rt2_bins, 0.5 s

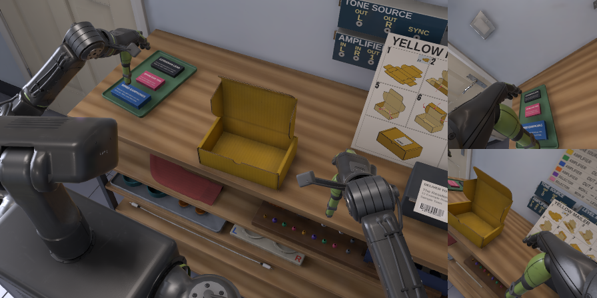R 424 -291 925, 13 22 -97, 96 22 18, 96, tips 15 -12 123, 21 106 124, 4 106 125, -13 107 122, -28 103 103. L 547 297 958, 21 3 -98, -96 -16 -21, 96, tips 15 13 123, 21 -106 124, 4 -106 125, -13 -107 122, -28 -104 103. Base. Camera -146 -391 1704, 55 35 -76, 48 -88 -6

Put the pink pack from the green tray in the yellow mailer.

0 128 128 128 128 128 128 0 128 128 128 128 128 128 128 128 128 128 128 128 128 128 128 162 150 89 132 159 82 85 128 111 129 128 144 129 128 145 128 128 145 128 128 141 134 128 128 128
